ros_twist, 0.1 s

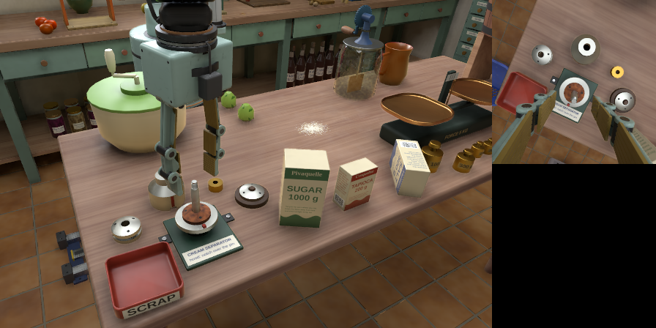R 890 -250 150, -1 -2 -100, -31 95 -1, 74. Camera 1420 -435 555, -72 40 -57, 48 88 2

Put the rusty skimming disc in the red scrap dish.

twist: {linear: {x: -0.005, y: 0.003, z: -0.183}, angular: {x: 0.00, y: 0.00, z: 0.00}}
gripper: {position: 0.074}
